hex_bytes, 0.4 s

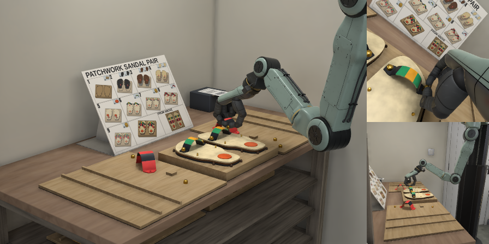R 163 608 1925, -3 100 2, -78 -3 63, 0, tips 22 41 129, 25 66 131, 8 54 75, -14 52 67. Base. Camera 673, 0 29 96, 100 -1 0

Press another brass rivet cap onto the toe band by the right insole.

8037FF843800800800FFF800800800800800800800800800800800800800800800
